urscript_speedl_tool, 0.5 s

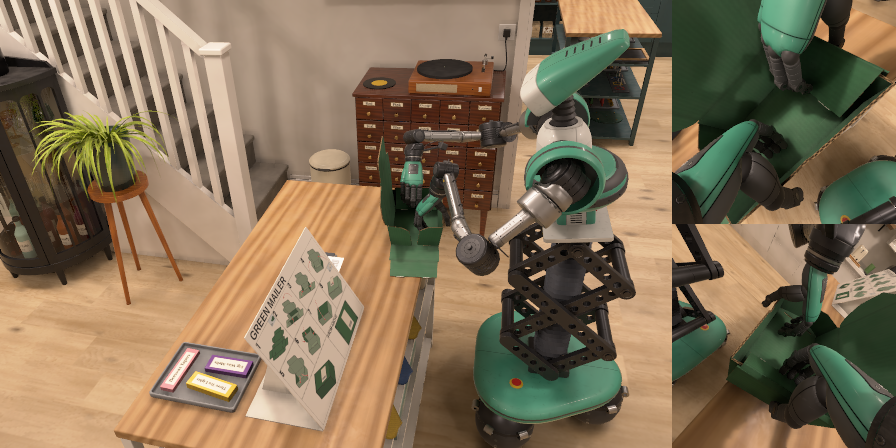R 222 1038 1715, 1 100 7, -15 7 -99, 43, tips 15 20 124, 21 77 125, 4 78 125, -13 74 122, -27 75 109. L 268 1055 1568, 35 93 -10, 89 -36 -27, 61, tips 15 -6 124, 20 -81 125, 4 -82 125, -12 -79 121, -27 -81 109. Base. Camera 1884, -4 55 84, 100 6 0

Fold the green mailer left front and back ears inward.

speedl(in_tool([0.001, 0.002, -0.008, -0.09, -0.01, -0.01]), a=5) # right
rq_move(148) # right
set_thumb([0.001, -0.004, 0.000]) # right
set_index([0.000, 0.000, 0.000]) # right
set_middle([0.000, -0.004, 0.001]) # right
set_ring([0.000, 0.000, 0.000]) # right
set_little([0.000, 0.000, 0.000]) # right
speedl(in_tool([0.000, 0.000, 0.000, 0.00, 0.00, 0.00]), a=5) # left
rq_move(99) # left
set_thumb([0.000, 0.004, 0.000]) # left
set_index([0.001, -0.004, -0.002]) # left
set_middle([0.000, 0.000, 0.000]) # left
set_ring([0.000, 0.000, 0.000]) # left
set_little([0.000, 0.000, 0.000]) # left
set_base([0.000, 0.000, 0.000])
